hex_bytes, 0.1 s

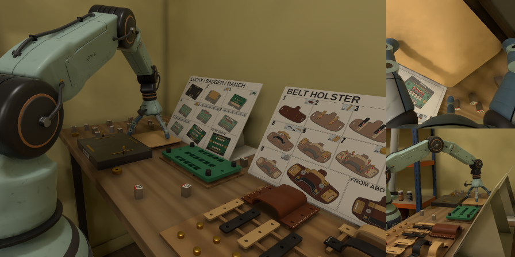R -166 311 1007, 7 100 3, -70 3 72, 142, tips 0 -99 135, 86 50 135, -86 50 135. Base. Camera 337, 1 27 96, 100 -3 0

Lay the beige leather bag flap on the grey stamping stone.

7E17FA801800800800000800800800800800800800800800800800800
